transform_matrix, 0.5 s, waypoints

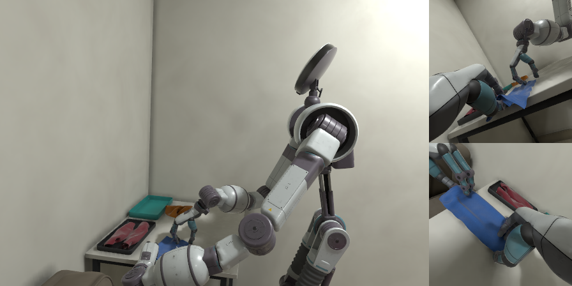R 595 105 25, -3 -1 -100, 100 8 -3, 42, tips 21 27 153, 30 89 155, 5 89 154. L 676 300 27, 17 -76 -62, -15 60 -78, 2, tips 22 -47 153, 30 -70 154, 6 -69 154. Base. Camera 266 1400 704, 16 -98 -14, -98 -17 6
right matrix: -0.077 0.997 -0.029 0.595 0.997 0.077 -0.008 0.105 -0.006 -0.029 -1.000 0.025; gripper: 0.042; thumb: 0.021 0.027 0.153; index: 0.030 0.089 0.155; middle: 0.005 0.089 0.154
left matrix: -0.974 -0.152 0.171 0.676 -0.228 0.603 -0.764 0.300 0.013 -0.783 -0.622 0.027; gripper: 0.002; thumb: 0.022 -0.047 0.153; index: 0.030 -0.070 0.154; middle: 0.006 -0.069 0.154
base: 0.000 0.000 0.000

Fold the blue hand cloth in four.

left matrix: -0.974 -0.151 0.171 0.676 -0.228 0.602 -0.765 0.300 0.013 -0.784 -0.621 0.027; gripper: 0.000; thumb: 0.024 -0.069 0.145; index: 0.029 -0.057 0.149; middle: 0.006 -0.060 0.151
